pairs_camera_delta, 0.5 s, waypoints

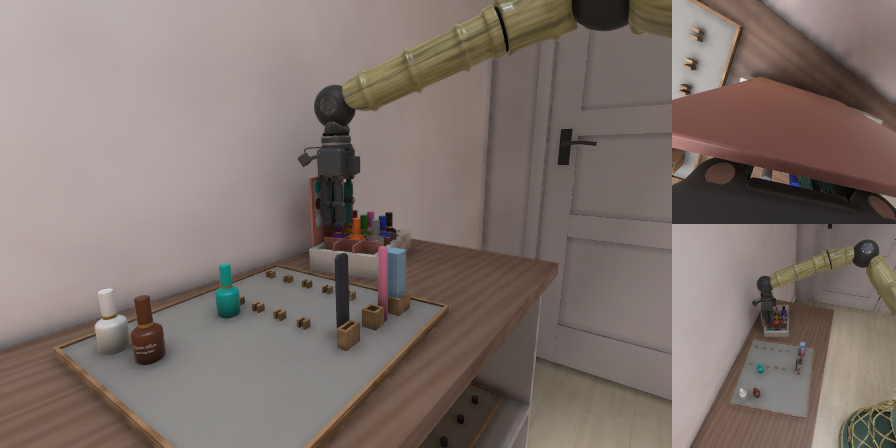R 5 -18 800, 3 98 22, 44 -21 87, 26. Camera 256, -3 -98 -21

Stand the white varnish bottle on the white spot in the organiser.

position x=-2 y=-21 z=-9 grip=-1
